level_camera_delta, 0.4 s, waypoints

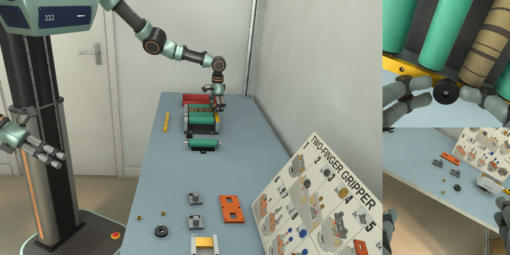R -333 403 688, 83 56 7, 35 -41 -84, 126, tips 0 -75 146, 12 74 147, -12 74 147. L 141 532 1424, 0 100 0, -36 0 93, 32, tips 0 24 129, 12 -24 131, -12 -24 131. Base. Camera 1406, 1 41 91, 100 -3 0

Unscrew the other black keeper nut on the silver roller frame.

L500500500500495500493t500501500i500508500m500508500
